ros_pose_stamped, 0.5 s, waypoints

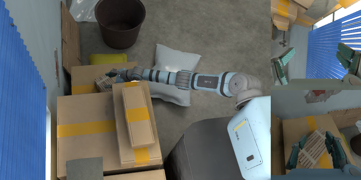R 533 -542 482, 64 -29 -72, -29 -95 12, 60. L 531 243 982, 53 -76 -38, 80 60 -7, 120. Camera 576 190 1773, -13 -45 -88, -99 14 7
right_pose: {position: {x: 0.5334, y: -0.5424, z: 0.4817}, orientation: {x: 0.919, y: -0.116, z: 0.360, w: 0.111}}
right_gripper: {position: 0.0596}
left_pose: {position: {x: 0.5312, y: 0.2426, z: 0.9816}, orientation: {x: 0.357, y: 0.752, z: -0.273, w: 0.483}}
left_gripper: {position: 0.1200}

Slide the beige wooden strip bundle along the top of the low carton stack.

right_pose: {position: {x: 0.5314, y: -0.5458, z: 0.4246}, orientation: {x: 0.921, y: -0.116, z: 0.355, w: 0.109}}
left_pose: {position: {x: 0.5315, y: 0.2426, z: 0.9811}, orientation: {x: 0.356, y: 0.751, z: -0.273, w: 0.485}}
